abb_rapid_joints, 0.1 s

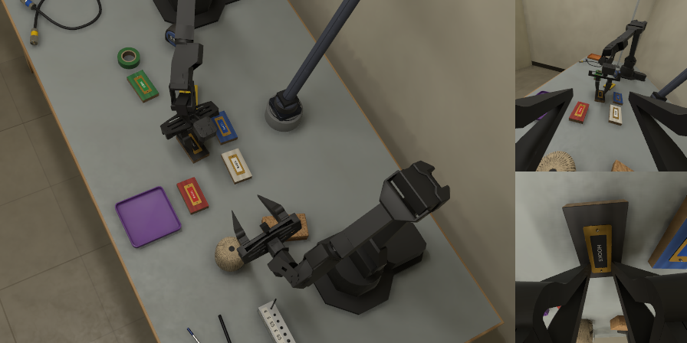R joints 62 28 92 18 45 -45, 266 2 29, -5 36 -93, -100 -9 2, 23. L joints -3 -16 146 83 84 61, 277 282 208, 6 -98 -17, -98 -9 17, 66. Camera 692 787 1603, -30 -36 -88, -88 46 11
T_ROB_R: MoveAbsJ [61.5,27.8,91.6,17.8,44.9,-44.5], vmax, fine, tool0;
T_ROB_R: g_MoveTo 23.2;
T_ROB_L: MoveAbsJ [-3.4,-16.3,145.7,82.8,83.9,60.6], vmax, fine, tool0;
T_ROB_L: g_MoveTo 66.0;

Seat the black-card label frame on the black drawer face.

T_ROB_R: MoveAbsJ [61.6,27.8,91.5,17.8,44.9,-44.5], vmax, fine, tool0;
T_ROB_R: g_MoveTo 38.2;
